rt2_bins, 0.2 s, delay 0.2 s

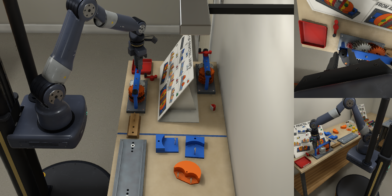R 405 349 929, 0 0 -100, 48 -88 0, 32. Base. Camera 528 -1120 2022, -4 75 -67, 100 4 -2

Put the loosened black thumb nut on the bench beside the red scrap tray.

0 128 128 127 128 128 44 181 128 128 128
